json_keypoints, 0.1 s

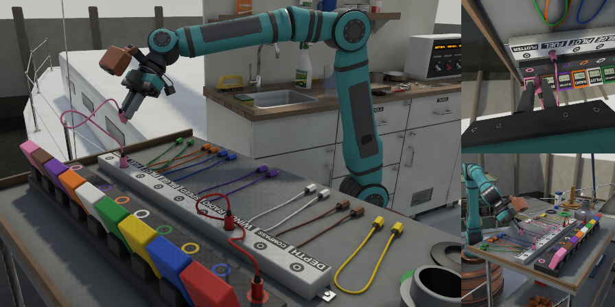R 631 -574 154, 68 -12 -72, 17 99 0, 16. Camera 1389 131 436, -83 -42 -37, -46 89 0
{"arm": {"points": [549.2, -560.4, 240.9, 628.2, -592.1, 154.4, 634.2, -556.5, 154.4]}}

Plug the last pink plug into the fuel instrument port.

{"arm": {"points": [572.3, -601.5, 220.2, 669.7, -620.4, 152.0, 671.6, -600.5, 152.1]}}
